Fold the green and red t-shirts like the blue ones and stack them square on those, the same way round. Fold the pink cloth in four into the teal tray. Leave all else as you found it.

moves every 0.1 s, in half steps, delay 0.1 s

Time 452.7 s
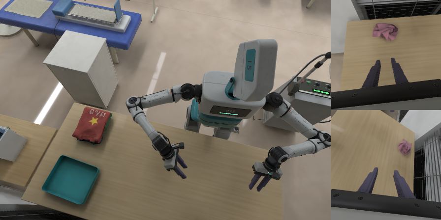C563 R532770293551577461482465408051e461739383 L628780272481585450403492523034e710738326

R503500499 L500500500 B504500481
B503500488
L502500501500498500500
hold
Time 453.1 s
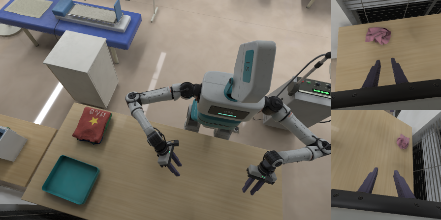C563 R526770295549577459477466409051e460739387 L620780269479585451404492528034e706738320

R500500500500498500500
hold
hold
L508510479
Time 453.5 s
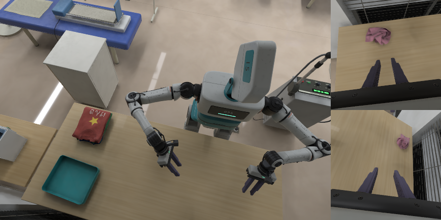C563 R527770295550577459478466409051e460739387 L621780269479585451404492528034e706738320

L516522457
L523536434
L527544418503500499500
L529546413
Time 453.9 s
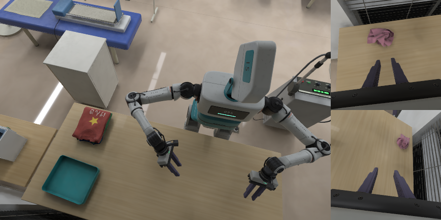C563 R527770295550577459478466409051e460739387 L625786258479585451404492527034e706740320

L526546416
L524546421
L521546424500502500500
L518544430
